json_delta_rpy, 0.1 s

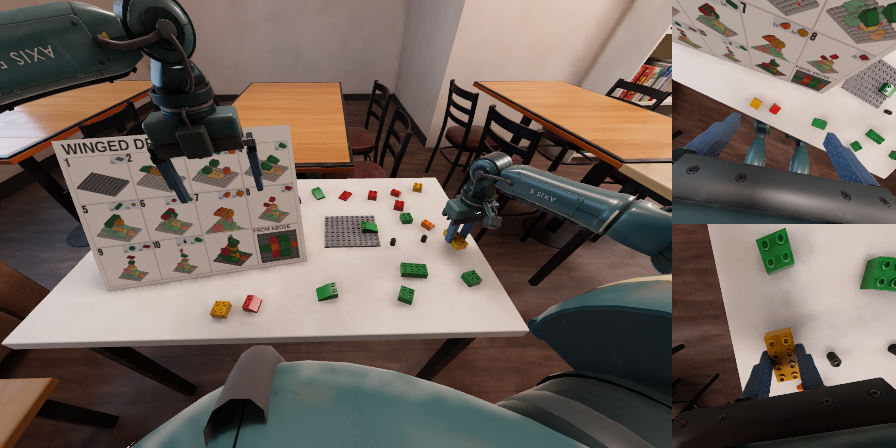R 434 -462 40, 0 0 -100, 7 100 0, 30. L 476 69 277, 0 0 -100, 0 -100 0, 110. Base. Head -16 44. Camera 108 -23 504, 70 -21 -69, -28 -96 0

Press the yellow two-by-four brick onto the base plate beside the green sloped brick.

{"right": {"position": {"x": 8.9, "y": 15.8, "z": 12.0}, "rotation": {"roll": 0.0, "pitch": -0.1, "yaw": 5.2}, "grip": 0.00}}
